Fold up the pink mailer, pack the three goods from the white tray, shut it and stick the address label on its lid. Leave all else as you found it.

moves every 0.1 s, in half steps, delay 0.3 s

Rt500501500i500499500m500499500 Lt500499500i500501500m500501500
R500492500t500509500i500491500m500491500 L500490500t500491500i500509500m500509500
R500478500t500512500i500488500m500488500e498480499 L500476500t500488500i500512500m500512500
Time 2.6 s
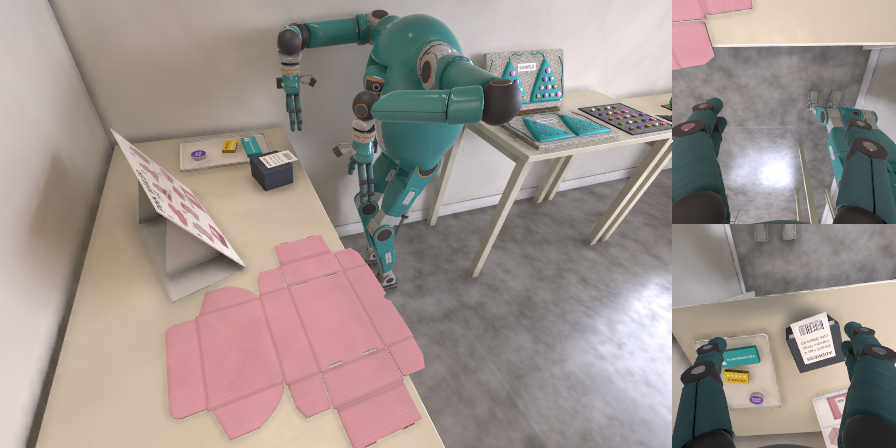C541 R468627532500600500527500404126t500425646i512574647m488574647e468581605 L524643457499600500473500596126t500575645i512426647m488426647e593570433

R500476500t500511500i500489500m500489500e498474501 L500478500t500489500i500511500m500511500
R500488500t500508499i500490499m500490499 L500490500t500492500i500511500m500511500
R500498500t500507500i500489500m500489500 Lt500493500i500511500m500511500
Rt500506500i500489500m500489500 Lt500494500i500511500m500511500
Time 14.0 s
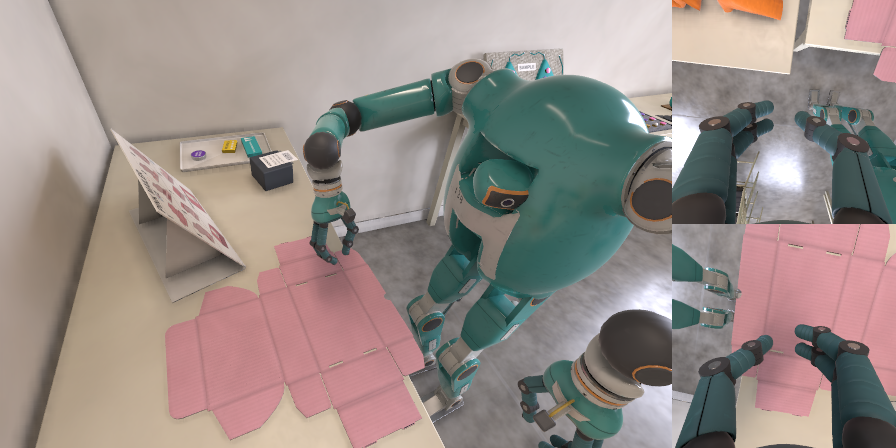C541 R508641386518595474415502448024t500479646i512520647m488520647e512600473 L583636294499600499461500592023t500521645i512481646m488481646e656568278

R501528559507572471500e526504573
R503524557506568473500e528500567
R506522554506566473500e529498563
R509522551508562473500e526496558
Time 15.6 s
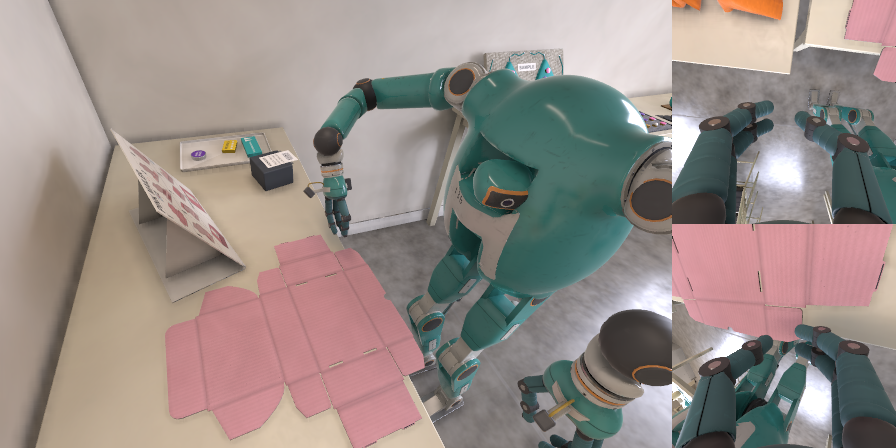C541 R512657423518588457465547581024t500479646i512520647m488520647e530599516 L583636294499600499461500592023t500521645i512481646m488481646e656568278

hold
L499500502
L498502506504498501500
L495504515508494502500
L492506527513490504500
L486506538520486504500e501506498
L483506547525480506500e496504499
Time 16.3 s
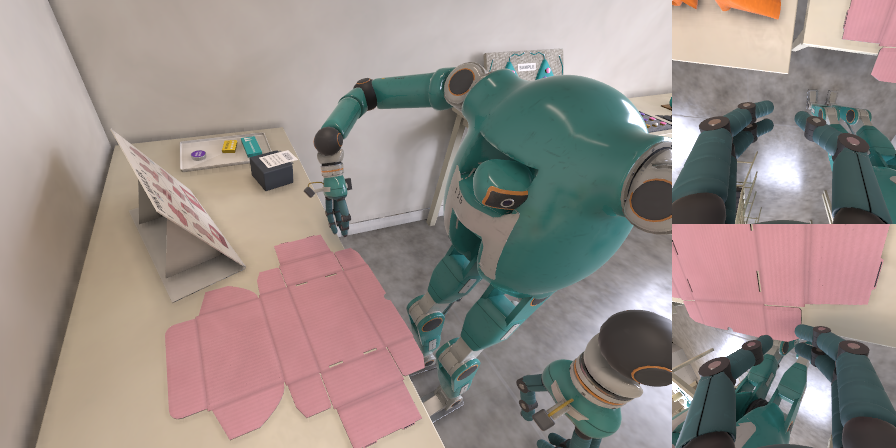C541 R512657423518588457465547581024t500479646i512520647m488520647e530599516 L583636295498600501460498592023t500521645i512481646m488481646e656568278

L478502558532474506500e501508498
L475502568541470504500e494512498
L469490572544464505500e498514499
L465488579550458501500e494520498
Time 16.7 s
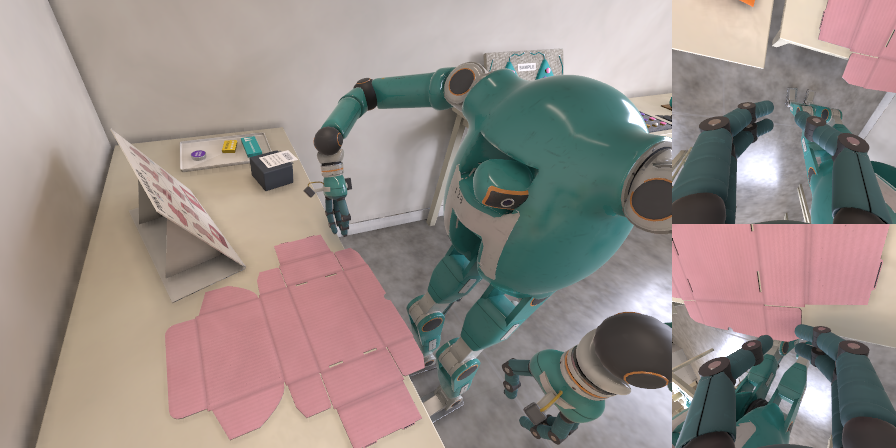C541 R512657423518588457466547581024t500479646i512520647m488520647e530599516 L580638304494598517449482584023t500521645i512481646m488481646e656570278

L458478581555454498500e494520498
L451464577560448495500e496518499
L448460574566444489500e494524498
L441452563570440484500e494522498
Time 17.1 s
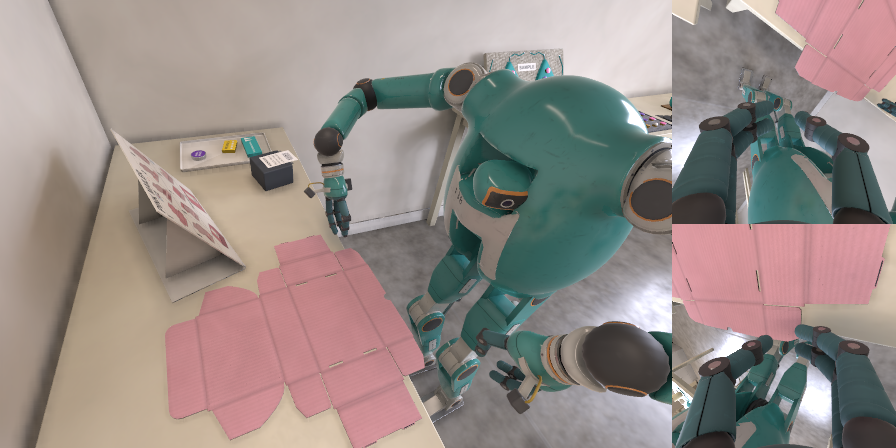C541 R512657423518588457465547581024t500479646i512520647m488520647e530600516 L572635321482587546429456555023t500521645i512481646m488481646e655573277

L434442551575438479500e494524500
L429442535580436472500e492528500
L424448516585434463500e487534500
L423454497586432457500e491532501
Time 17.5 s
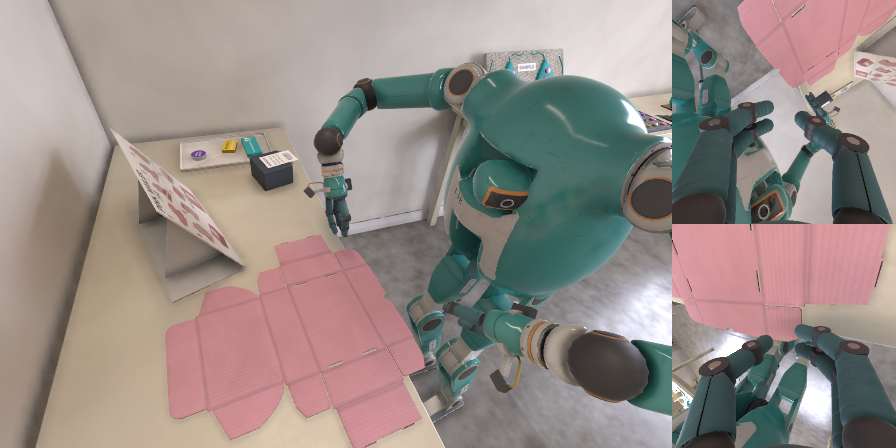C541 R511657423518588457465547581024t500479646i512520647m488520647e530599517 L559625337462559571413451494023t500521645i512481646m488481646e653578277

L423464478588432452500e491528501
L425484464594434445500e487530502
L427502450595434441500
L434518442597434438500
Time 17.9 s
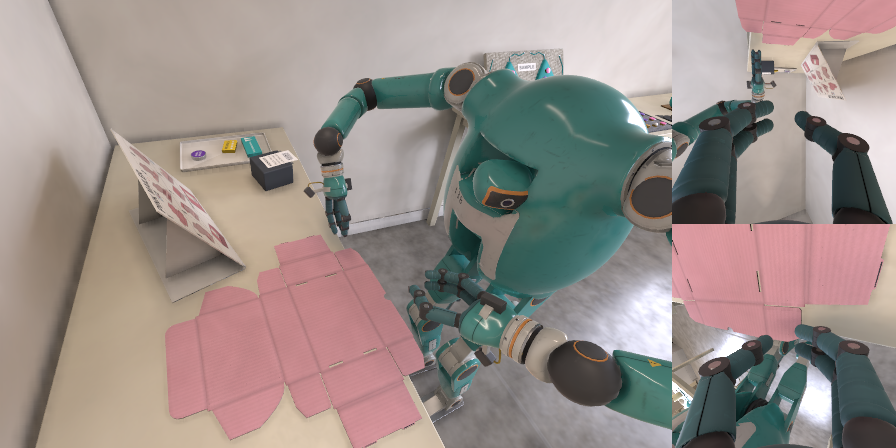C541 R512657423518588457465547581024t500479646i512520647m488520647e530599516 L544614339439529573422491438023t500521645i512481646m488481646e651584277

L442532438600436434500
L452542439602438435500
L463550445603438436500
L475556453600440439500
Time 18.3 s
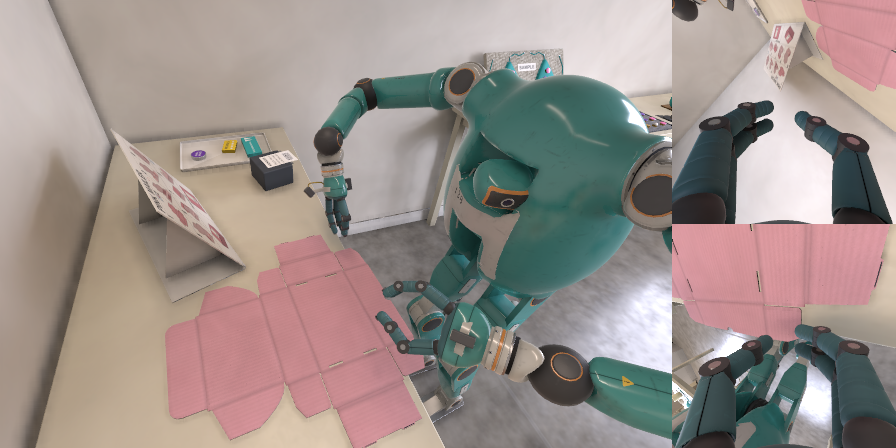C541 R512657423518588457465547581024t500479646i512520647m488520647e530599516 L526615326413516546480575437023t500521645i512481646m488481646e648590277

L488560465596444440500e479512500
L499564477592444440500e475504499
L508564488587444441500e477506501
L516564501583446442500e479508502
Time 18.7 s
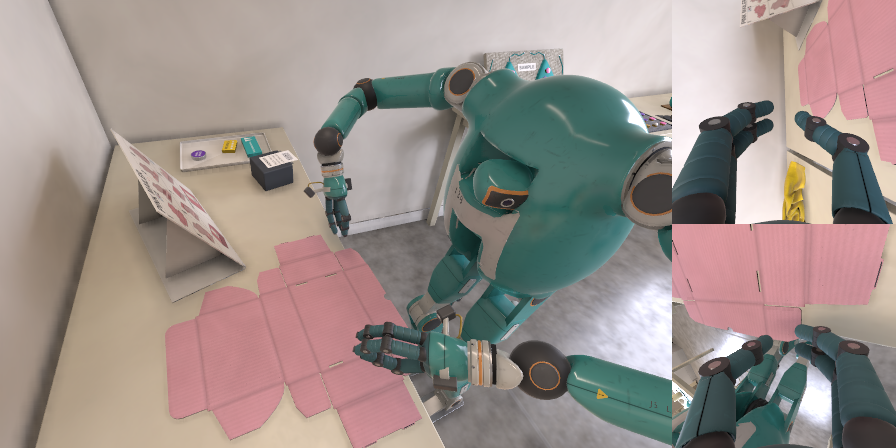C541 R512657423518588457465547581024t500479646i512520647m488520647e530599516 L519627314408533521536592513023t500521645i512481646m488481646e643595278

L526564512576448442500e479508502
L533560523570450442500e479510502
L539548531561454443500e480506502
L544542534556458446500e480506502
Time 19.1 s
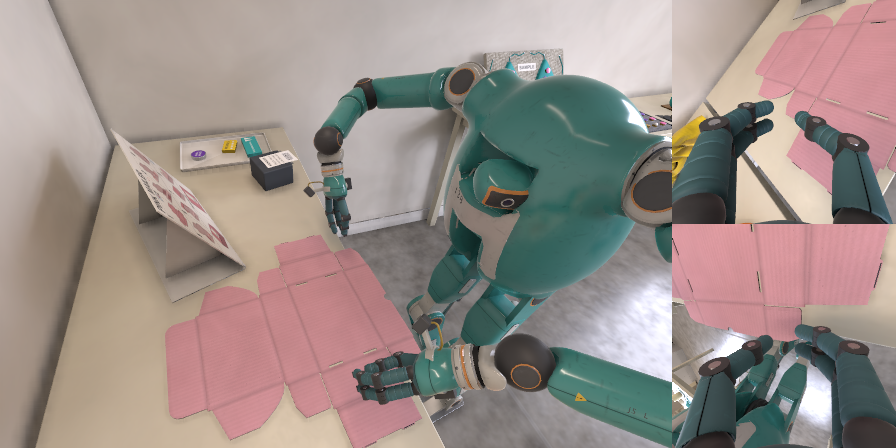C541 R512657423518588457465547581024t500479646i512520647m488520647e530599516 L522642313421560515546541578023t500521645i512481646m488481646e638597278

L543532536549462448500e483504501
L545528539543464448500e480506502
L543518538536468452500e482504503
L541514536530474457500
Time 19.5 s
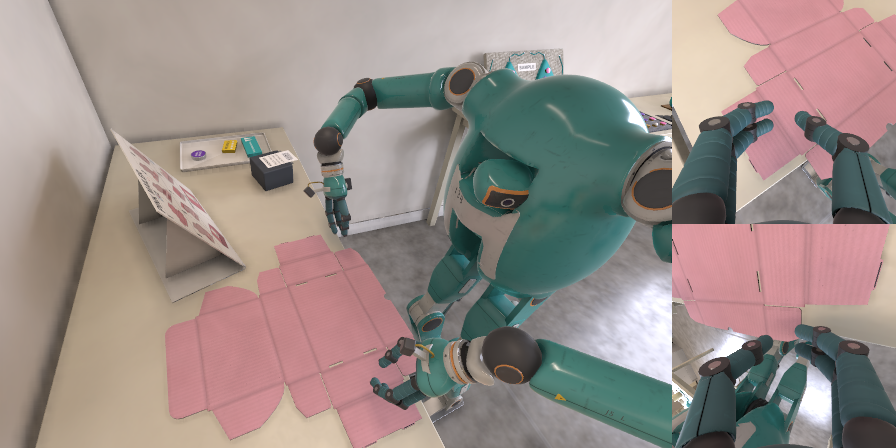C541 R512657423518588457465547581024t500479646i512520647m488520647e530599516 L532653320444579523520485597023t500521645i512481646m488481646e634598279

L539508531524478461500
L534504527521482465500
L528500523517484472500
L521498519511488476500
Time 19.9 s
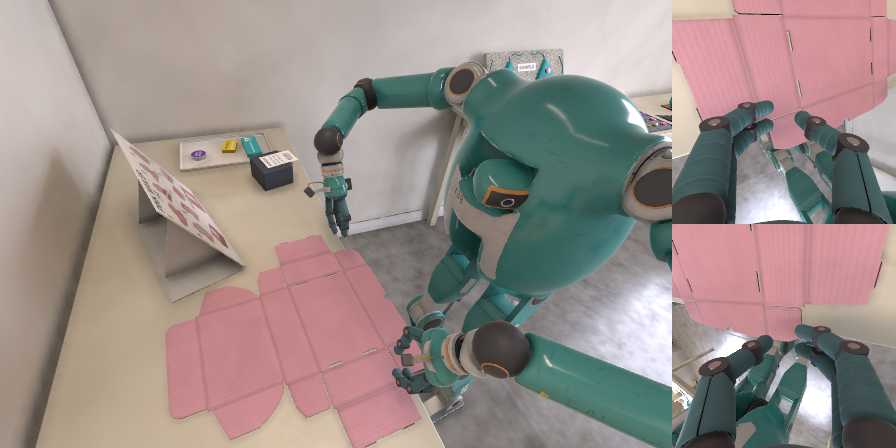C541 R512657423518588457465547581024t500479646i512520647m488520647e530599516 L542657328466587535487459590023t500521645i512481646m488481646e631600279

L517498514507492483500
L510500509505496489500
L505502504504498495500
L502500501
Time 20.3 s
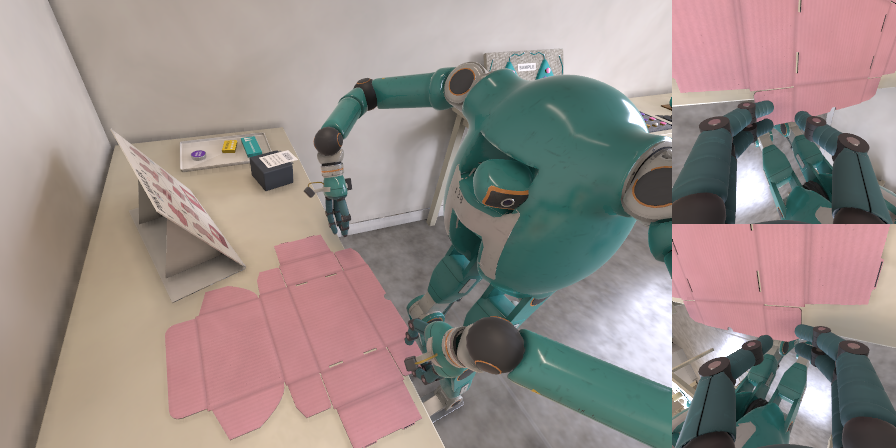C541 R512657423518588457465547581024t500479646i512520647m488520647e530599516 L548657333479588542469454583023t500521645i512481646m488481646e629600280

hold
L500500500
hold
R501506498 L501508498
R503520497 L504520495
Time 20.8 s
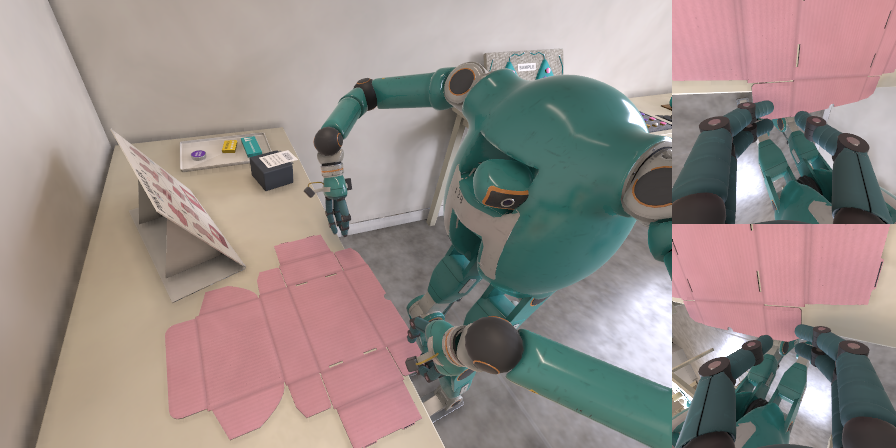C541 R512657423518588457465547581024t500479646i512520647m488520647e530599516 L549657334482588543466453581023t500521645i512481646m488481646e628600280

R505532497 L507530492
R503538497 L507538490
R503538497 L505538489
R503534497 L504532493498500499500
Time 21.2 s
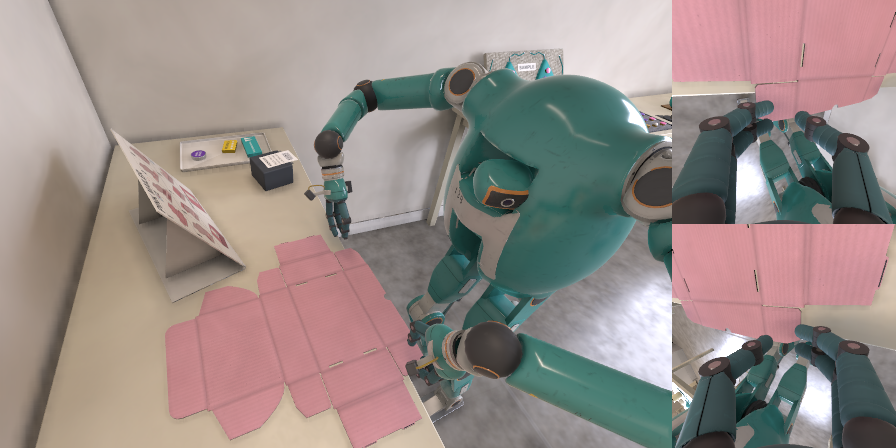C541 R512659422518588457465547581024t500479646i512520647m488520647e530600516 L550659334482588543466453581023t500521645i512481646m488481646e629601280

R502524499 L503524497
R500518500 L501520498
R500514500 L501514498
R500510500 L500510500
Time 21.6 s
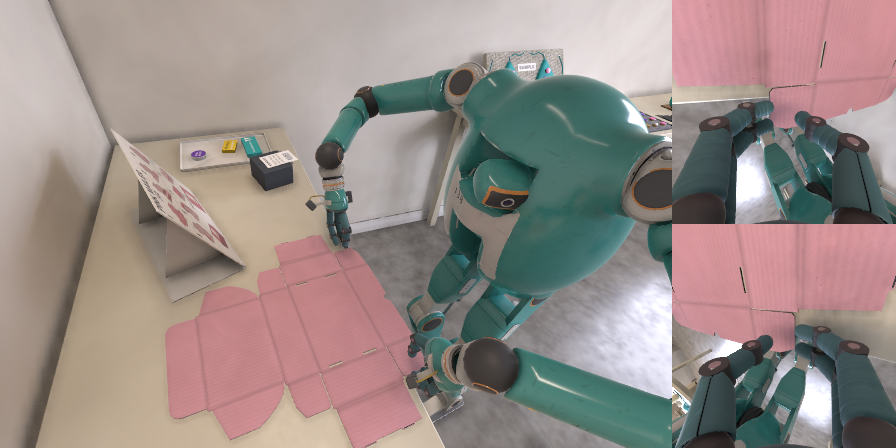C541 R513667422518588457465547581024t500479646i512520647m488520647e531605515 L551666332482588543466453581023t500521645i512481646m488481646e630604281

R500506500 L500506500
hold
hold
Li500498501
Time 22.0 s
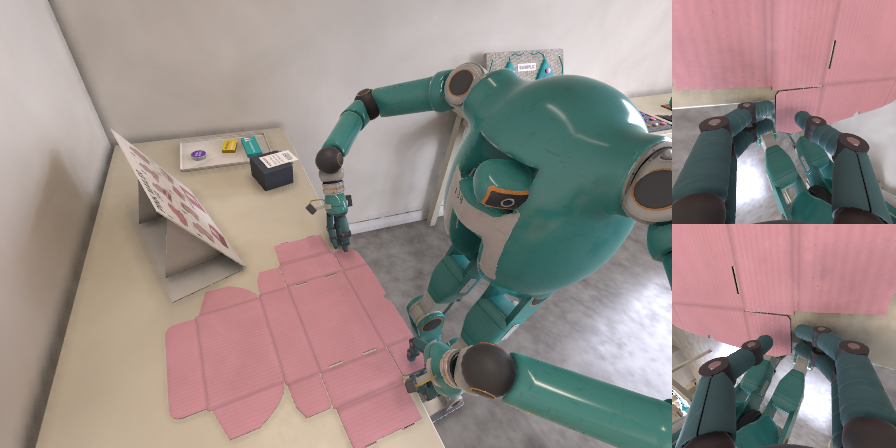C541 R513670422518588457465547581024t500479646i512520647m488520647e531606514 L551670331482589543466454582023t500521645i512481646m488481646e631606281

hold
R500502500 Li500497501
R500506500
hold
Rm500501501 Li500496501
hold
Ri500502501m500502501 Li500496502
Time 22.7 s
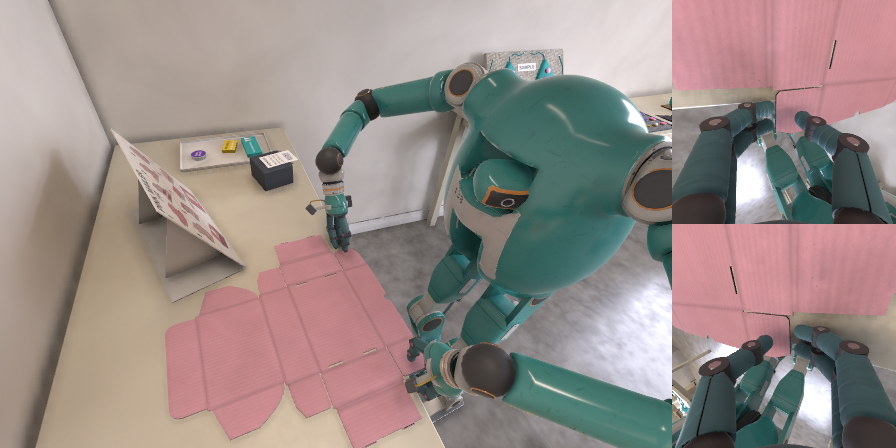C541 R513670422518588457465547581023t500479646i512519646m488519646e532607514 L551670331482589543466454582022t500521646i512482646m488481646e631606281

hold
R501504496m500503501 L499502502
R504504493i500503501 L496504507i500495502
R506504487 L494504513
R507504483i500503502m500504502 L493504515
R507500483 L493502515i500494502
R507496485499500498500 L494498513
R506488487i500502501 L494490513
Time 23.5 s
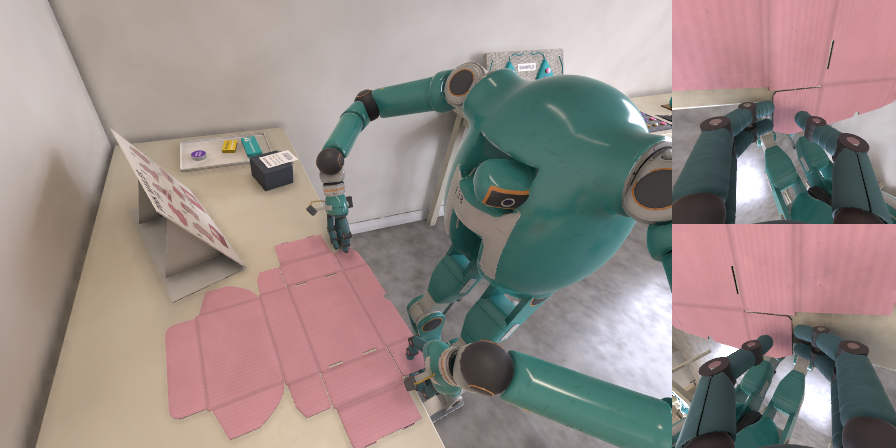C541 R513670421518589457465546582023t500479646i512519646m488519646e531607513 L551670332482589543466454582023t500521646i512481646m488481646e630606282

R505478489 L494480513
R506468487i500497499m500498499 L494468513
R507460483i500495498m500495498 L493458517i500503500m500506499
R511460476i500493498m500493498 L491458522i500505499m500508498
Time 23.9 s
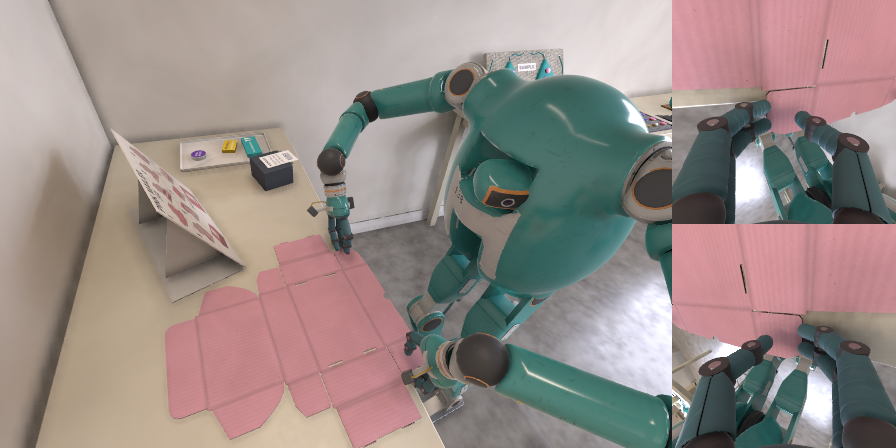C541 R514669419518589457466546582028t500479646i512524648m488524648e530607512 L550669334482589542465454582027t500521646i512476648m488477647e628607282

R513462471i500491498m500491498 L489462530i500507498m500510498
R516466463i500489498m500490498 L486468538i500508498m500512497
R519474458i500488497m500489497 L483474543i500510498m500513497
R521484452i500489497m500489497 L481484549i500510498m500513497
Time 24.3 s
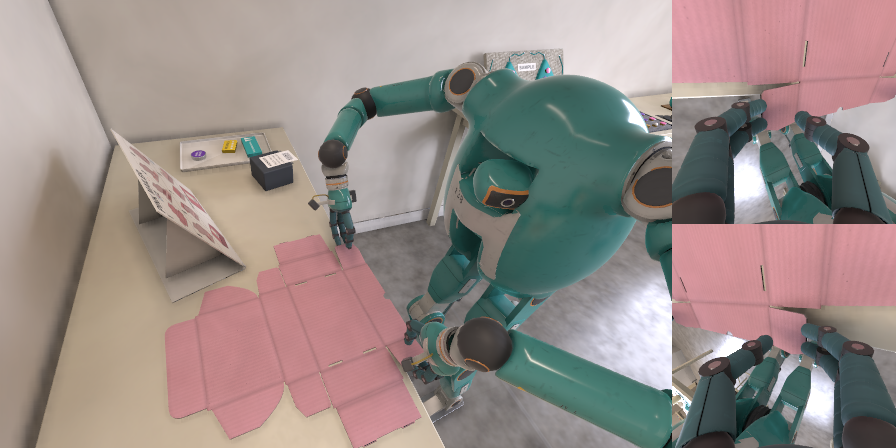C541 R515661417518589458466546582031t500479646i512527648m488527648e528605511 L549661336482589541465455582031t500521646i512473649m488473648e626604281

R521494452i500493499m500493499 L480494550i500507499m500510498
R520498454i500499501m500499501e483510466 L481500549m500503500
R520500456i500503502m500503502 L483502547i500495503m500498502
R517506457500500500500i500506503m500506503 L485508543i500493504m500495503e466514517
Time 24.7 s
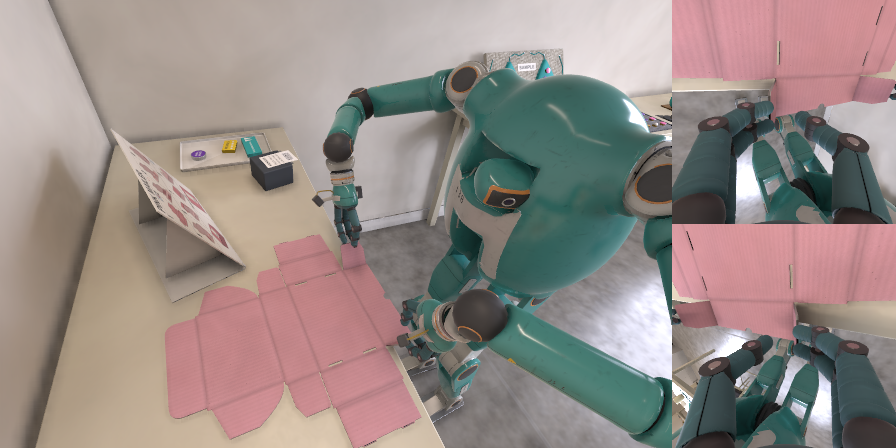C541 R518654409518589457466546582019t500479646i512515644m488515644e525604506 L546654343482589541465455582019t500521646i512484645m488485645e620603282

R517514459502500501500i500507503m500507503 L485514541500500500500i500491504m500493503
R516524463503500503500i500508503m500508503 L484522537498500499500m500491503
R514532469505500504500i500509503m500509503 L486530533495500496500i500497500m500489503
R510536474508500502500m500509502 L487534528493500496500m500490502
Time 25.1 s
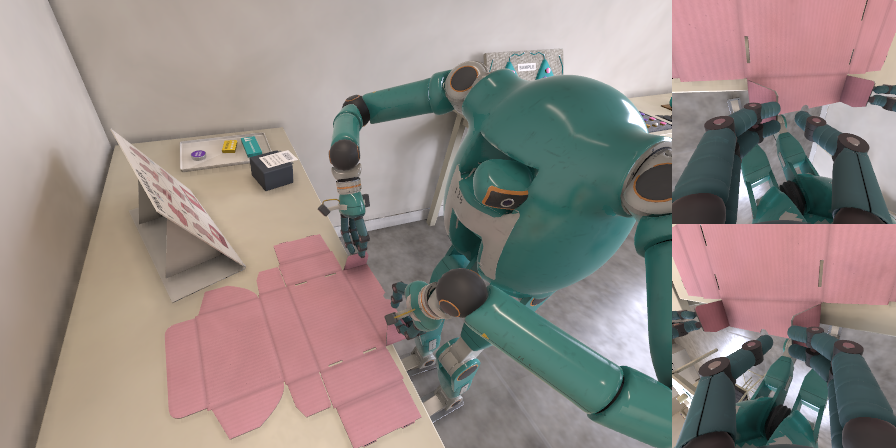C541 R522654401519588457466547581016t500479646i512512644m488512644e521607498 L542654352482589542466454582015t500521646i512488644m488489644e613607285

R509534478510500503500i500502500m500506501 L491534522490500497500m500493501
R507534483510500503500m500502500 L495534517490500497500m500499500
R505532489509500505500m500499499 L496532511490500497500m500502500
R502528492507500504500m500498499 L498528508492500498500
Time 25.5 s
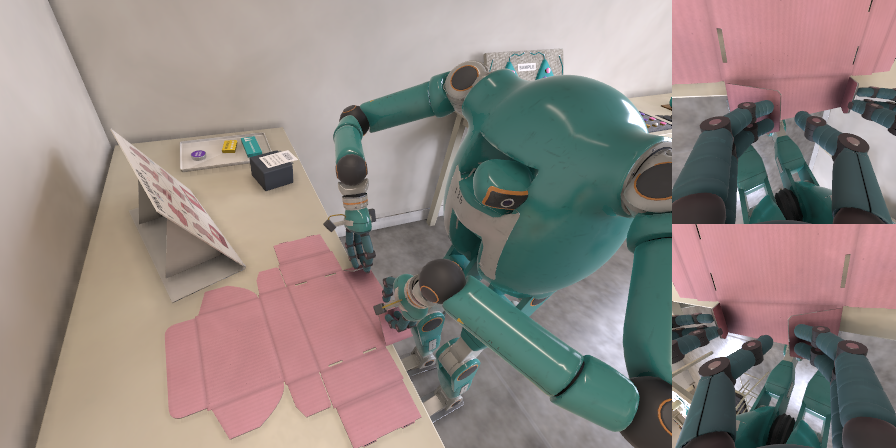C541 R525659394517590460465544583024t500479646i512519647m488519647e520611490 L539659360484590540465457583023t500521645i512480647m488481647e605611290

R502520494506500502500m500498500 L496520505494500498500
R501512496504500501500 L499512504497500497500m500501500
Rm500499500
L499504502500500500500
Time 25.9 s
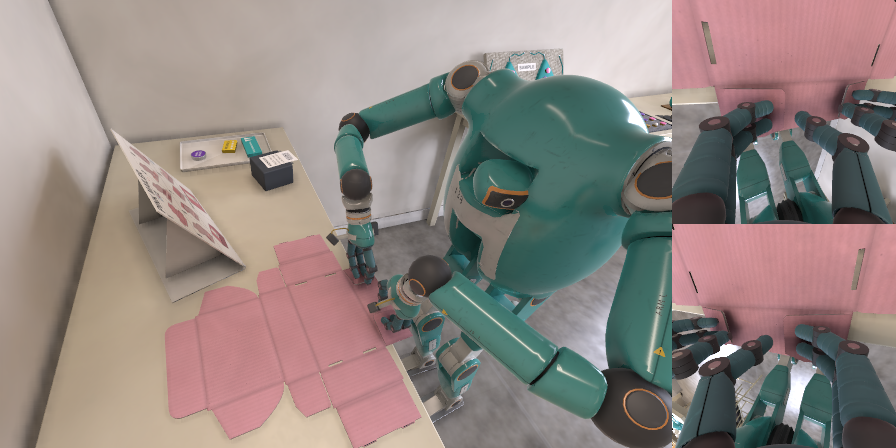C541 R526666391514593466464537586025t500479646i512520647m488521647e520614484 L538666362486593533464464586024t500521646i512480647m488479647e601614294

hold
hold
R498476506494500498500 L504478495508500502500
R495448515487500494500 L506450487513500504500
R490424526483500493500 L510424474517500507500
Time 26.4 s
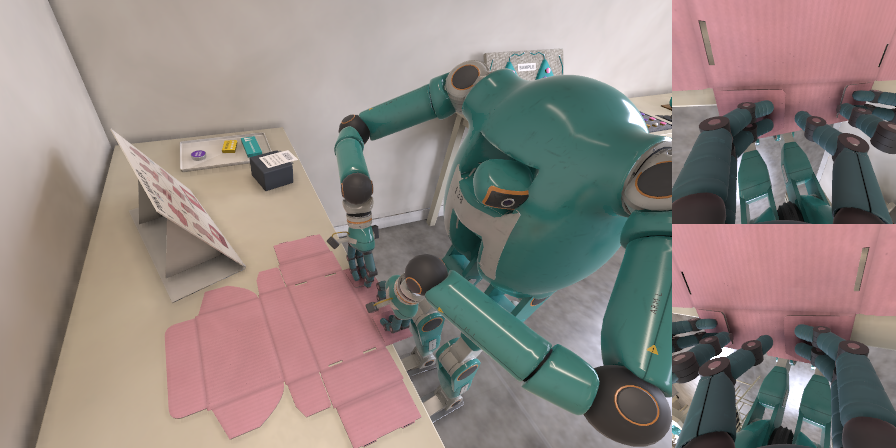C541 R526668390513594468463534586024t500479646i512520647m488520647e520614483 L538668363487594531464466587023t500521646i512481646m488481647e600614295

R481418536483500493500 L512416460517500507500
R458432541489500495500 L500434439511500505500e539452462
R434458538 L481460425
R411484523 L453484421
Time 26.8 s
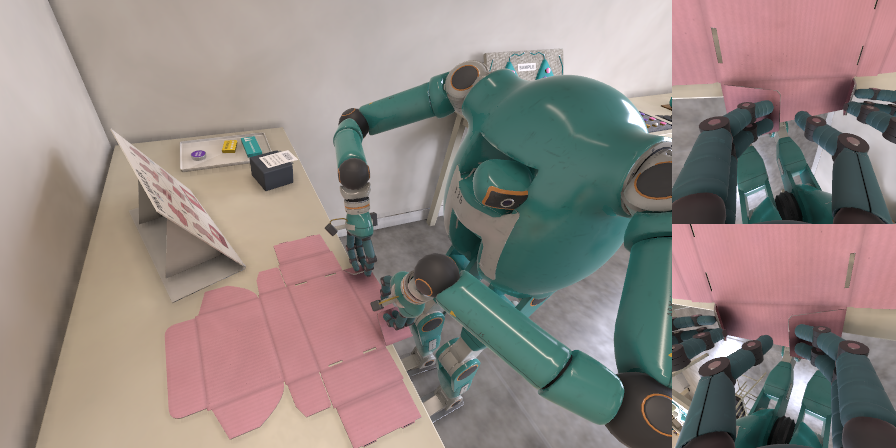C541 R525658393516591461465542584024t500479646i512520647m488520647e520611490 L539658360484591538465458584023t500521646i512480647m488480647e605610290

R400502507 L433504425
R398512498 L426514429
R396516497 L426516427
R398520500 L429520426
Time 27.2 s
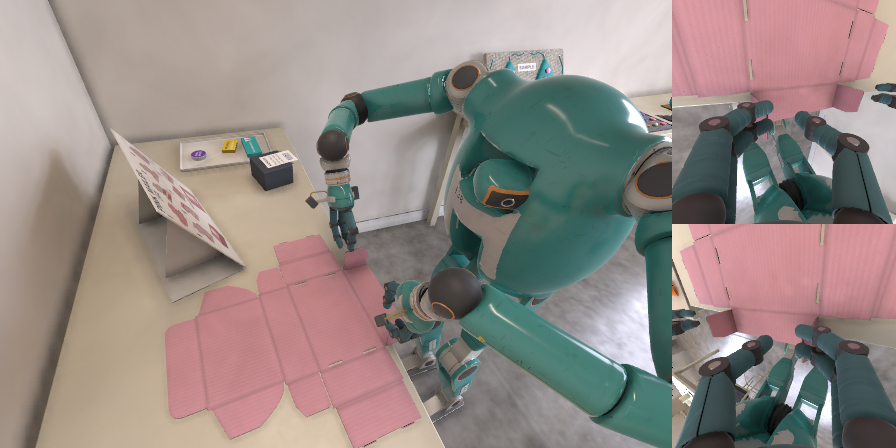C541 R512647400518588457466547581024t500479646i512520647m488520647e519603497 L535647345482588543466453582023t500521646i512480647m488480647e610602284

R398526504 L431526424
R400530507 L434530423
R402528506 L435530426
R415524503 L445526435
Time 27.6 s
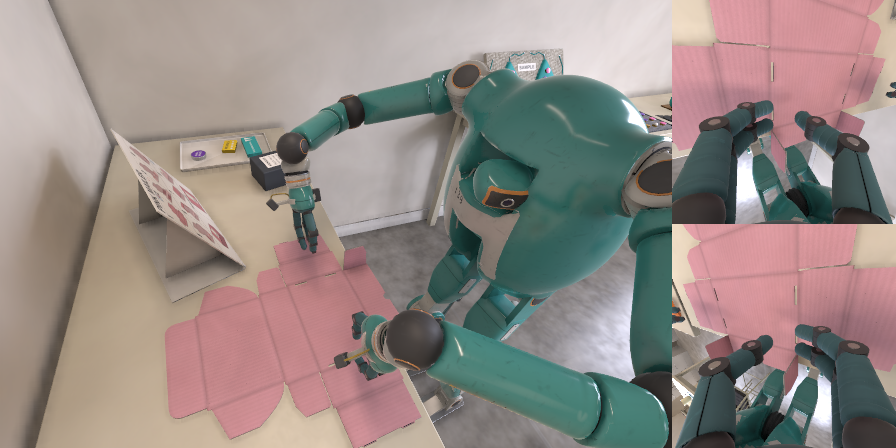C541 R489651400519588457466547581024t500479646i512520647m488520647e516603489 L519651329482588544466453581023t500521646i512480647m488480647e602602287

R436520503 L459520450
R465512504 L479512473
R489504503
hold
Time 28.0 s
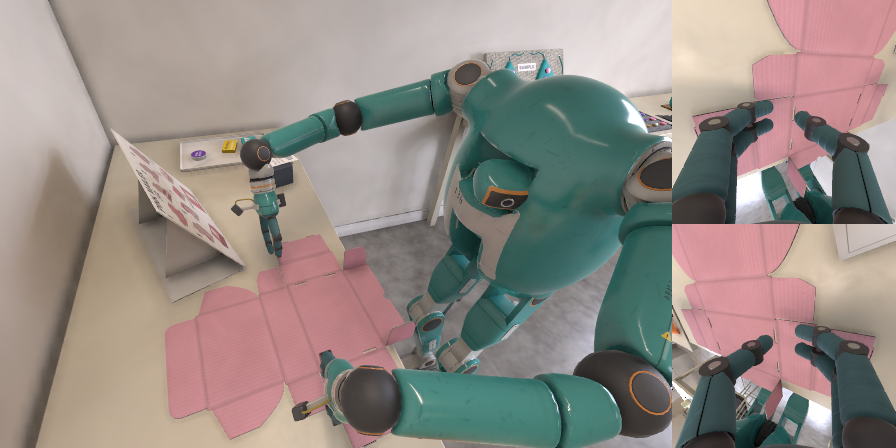C541 R468656401519588457466547581024t500479646i512520647m488520647e513602476 L506656314482588544466452581023t500521646i512480647m488480647e590602294

L500502500498500499500
hold
L498500499
hold
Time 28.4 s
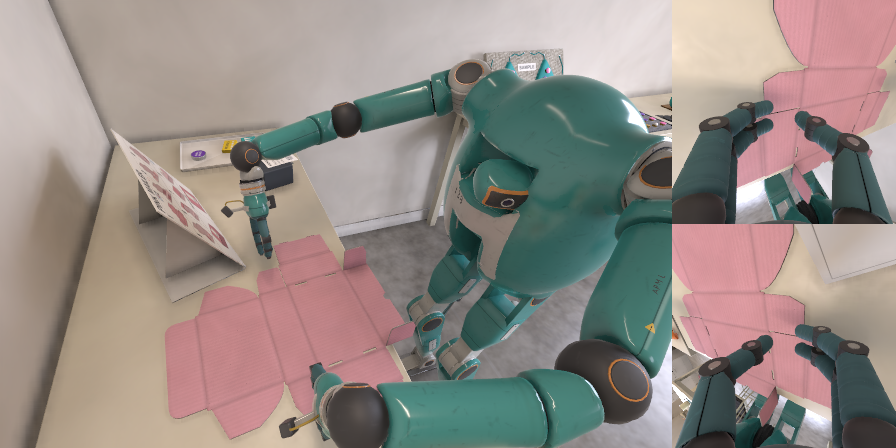C541 R464658402519588457466547581024t500479646i512520647m488520647e512601472 L503657310482588544466453581023t500521646i512480647m488480647e587601296

R500502500 L500502500
R500518500 L499518502
R498534499 L499534502
R498546499 L499544504
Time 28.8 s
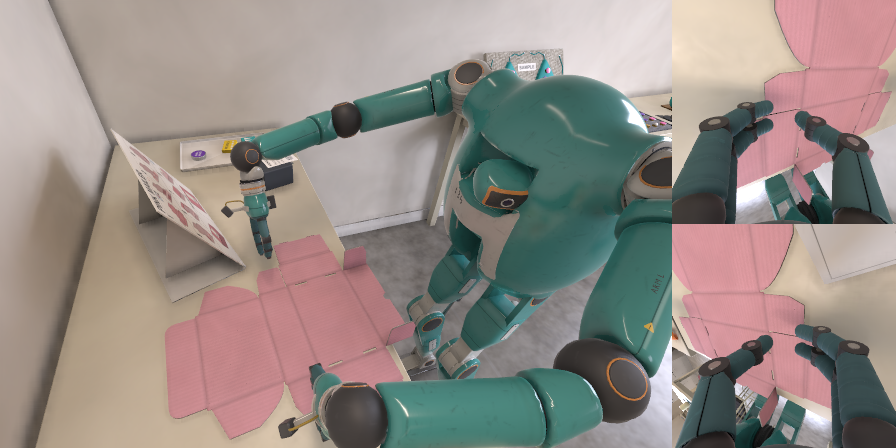C541 R464658402518588457466547582024t500479646i512520647m488520647e512601472 L503658310482588543466453582023t500521646i512480647m488480647e587601297

R499546498 L499544502
R501538498 L499538502
R500526500 L499526502
R500518500 L500516500
